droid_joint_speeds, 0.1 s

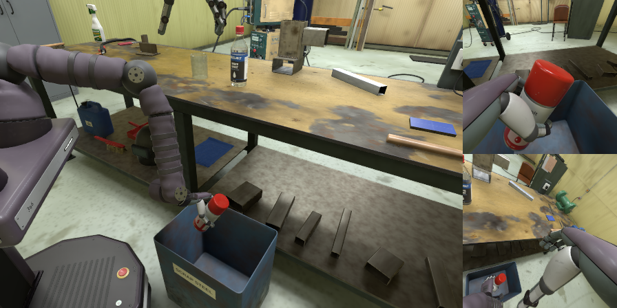R joints -23 24 17 81 130 -63 -130, 561 61 1145, 0 0 -100, 100 0 0, 114, tips 15 -24 137, 21 109 141, 4 109 141, -13 110 136, -28 111 118. L joints -2 93 6 84 38 -55 15, 601 51 487, 41 -34 -84, -62 -79 2, 25, tips 16 -18 138, 20 -56 138, 4 -61 140, -12 -72 136, -28 -76 120. Torso joints 480. Camera 512 -618 1228, 18 82 -55, 98 -22 1

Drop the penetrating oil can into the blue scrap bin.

[0.00, 0.00, 0.00, 0.00, 0.00, 0.00, 0.00, 0.00, 0.000, 0.000, 0.000, 0.000, 0.000, 0.000, 0.000, 0.000, 0.000, 0.000, 0.000, 0.000, 0.000, 0.000, 0.000, 0.07, 0.58, -0.02, -0.70, -0.08, 0.13, -0.06, 0.91, 0.000, 0.000, 0.000, 0.000, 0.000, 0.000, 0.000, 0.000, 0.000, 0.000, 0.000, 0.000, 0.000, 0.000, 0.000, 0.000]
